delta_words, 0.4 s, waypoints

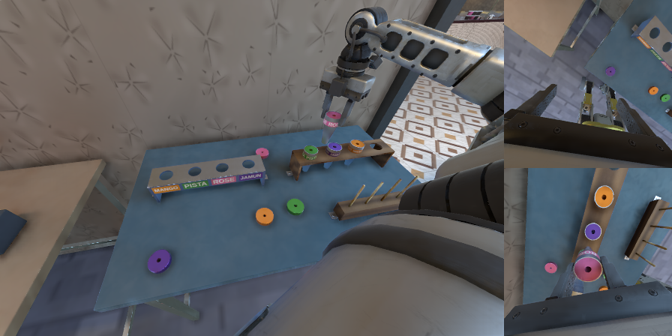R 236 272 468, 0 100 0, 66 0 -75, 45. L -336 143 71, 0 100 0, 82 0 58, 110. Base. Head -35 46. Camera 494, 0 72 70, 100 0 0

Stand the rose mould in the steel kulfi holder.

R left 142 up 3 near 28 tipaway 0 close 10 L right 0 B500500500
